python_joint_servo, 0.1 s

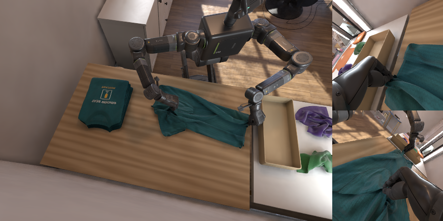R joints 85 97 -82 106 130 -71 -75, 347 -406 78, 2 7 -100, 25 96 8, 0, tips 16 39 125, 21 51 126, 2 46 125, -13 47 122, -27 49 109. L joints 103 16 -105 91 59 -82 101, 572 37 52, 0 0 -100, -94 -35 0, 0, tips 12 -48 123, 22 -47 125, 1 -51 127, -13 -47 122, -28 -49 110. Torso joints 209. Base. Camera 805 -544 1070, -39 8 -92, 22 97 -1
right.servo_j([1.488, 1.685, -1.438, 1.841, 2.266, -1.243, -1.301])
right.gripper.move(0.000)
right.move_thumb(0.016, 0.039, 0.125)
right.move_index(0.021, 0.051, 0.126)
right.move_middle(0.002, 0.046, 0.125)
right.move_ring(-0.013, 0.047, 0.122)
right.move_little(-0.027, 0.049, 0.109)
left.servo_j([1.806, 0.278, -1.824, 1.589, 1.022, -1.432, 1.762])
left.gripper.move(0.000)
left.move_thumb(0.012, -0.048, 0.123)
left.move_index(0.022, -0.047, 0.125)
left.move_middle(0.001, -0.051, 0.127)
left.move_ring(-0.013, -0.047, 0.122)
left.move_little(-0.028, -0.049, 0.110)
torso.move(0.209)
base.move(0.000, 0.000, 0.000)

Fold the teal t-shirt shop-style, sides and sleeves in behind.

right.servo_j([1.484, 1.682, -1.442, 1.835, 2.266, -1.239, -1.308])
right.move_thumb(0.020, 0.076, 0.105)
right.move_index(0.019, 0.028, 0.115)
right.move_middle(0.005, 0.037, 0.120)
left.move_thumb(0.020, -0.079, 0.105)
left.move_index(0.018, -0.028, 0.115)
left.move_middle(0.004, -0.039, 0.120)
left.move_little(-0.028, -0.049, 0.109)
base.move(0.000, 0.000, 0.001)
